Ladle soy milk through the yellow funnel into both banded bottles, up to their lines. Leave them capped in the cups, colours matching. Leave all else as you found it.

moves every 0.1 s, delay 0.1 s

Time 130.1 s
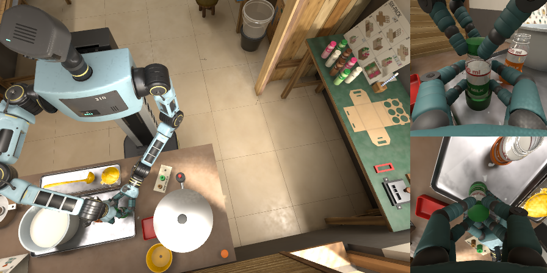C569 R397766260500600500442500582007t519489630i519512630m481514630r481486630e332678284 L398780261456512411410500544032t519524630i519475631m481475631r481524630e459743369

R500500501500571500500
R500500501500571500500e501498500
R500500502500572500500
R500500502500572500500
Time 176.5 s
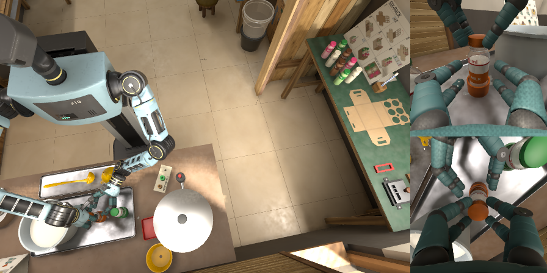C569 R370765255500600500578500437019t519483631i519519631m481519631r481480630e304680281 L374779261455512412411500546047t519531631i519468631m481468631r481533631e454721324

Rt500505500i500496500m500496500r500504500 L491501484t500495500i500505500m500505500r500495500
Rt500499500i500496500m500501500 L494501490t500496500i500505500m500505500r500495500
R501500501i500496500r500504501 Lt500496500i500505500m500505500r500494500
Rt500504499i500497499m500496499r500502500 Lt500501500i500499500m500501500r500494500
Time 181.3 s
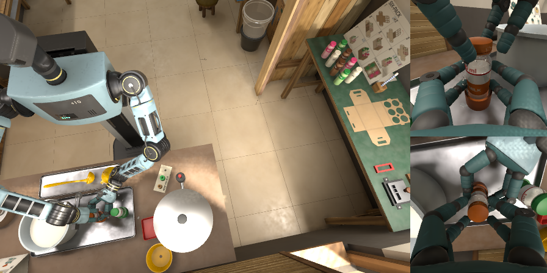C569 R370766255500600500600500507032t519476631i519523631m481523631r481477631e303685282 L370780255455512412411500546033t519524630i519475630m481475631r481524631e449721322

Rt500502500m500499500r500501500
R501499500501500500500
R501499500501491500500
R501499500501476500500
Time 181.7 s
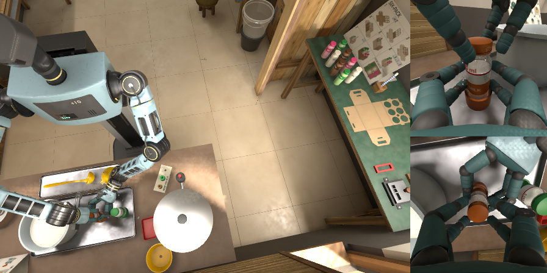C569 R370766255500600500600500507030t519477631i519523631m481523631r481477631e303685282 L370780255455513412411500546033t519524630i519475630m481475631r481524631e449721322

R500499500500458500500
R500499501500442499500
R500500501500433499500e502495499
R500500501500428500500
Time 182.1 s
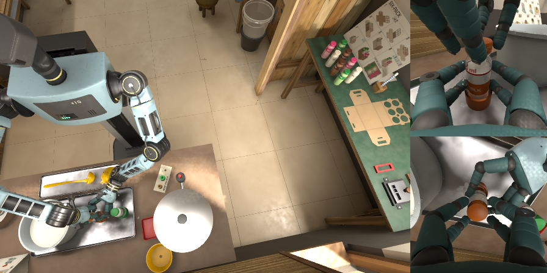C569 R370766254500600501584499554029t519477631i519523631m481522631r481477631e303685282 L370780255455513412411500546033t519524630i519475630m481475631r481524631e449721322

R500499501499426500500
R500499501499425500500
R500499501500425499500 Lt500485496i500525491
R500500501500425500500
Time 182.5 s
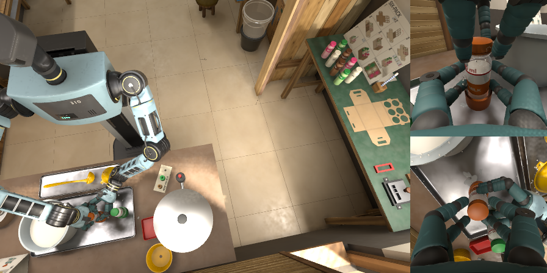C569 R370766254500600500514500599029t519477631i519523631m481522631r481477631e304684282 L370780255455513412411500546033t519524630i519475630m481475631r481524631e449721322

R500500501500425500500
R500499501499425500500
R500499501500425499500
R500499501500425499500
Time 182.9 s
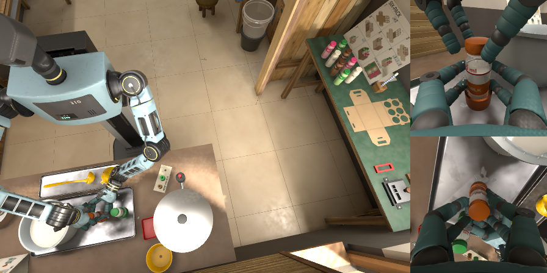C569 R370766254500600501434499575029t519477631i519523631m481522631r481477631e304683282 L370780255455513412411500546033t519525630i519475630m481475631r481524631e449721322

R500499501500428499500e502496499
R500499501499434499500
R500499501499449500500
R500500502500469500500
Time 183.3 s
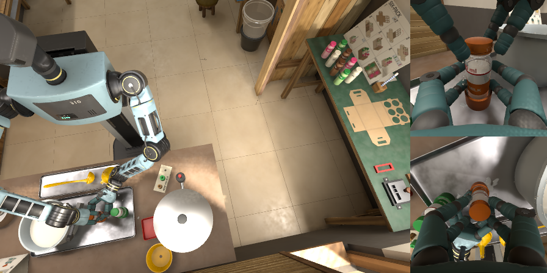C569 R370766254500600501400500503029t519477631i519523631m481522631r481477631e304682281 L370780255455513412411500546033t519525630i519475630m481475631r481524631e449721322

hold
hold
hold
hold
